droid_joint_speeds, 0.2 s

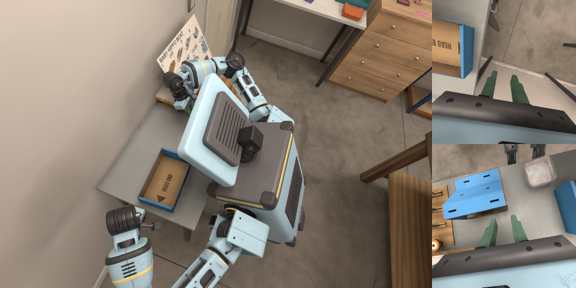R joints 145 40 -101 97 -49 107 58, 432 -207 996, -47 -1 -88, -3 100 1, 30. L joints 138 73 -77 119 -71 111 -125, 400 361 1017, 0 -1 -100, -7 100 -1, 30. Torso joints 330. Base. Camera 189 401 1881, 8 -49 -87, -93 -35 12

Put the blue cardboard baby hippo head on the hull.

[0.00, 0.00, 0.00, -0.01, 0.00, 0.00, -0.01, 0.73, 0.00, 0.02, 0.01, 0.02, -0.03, -0.03, -0.01, 0.73, 0.000, 0.000, 0.000, 0.00]
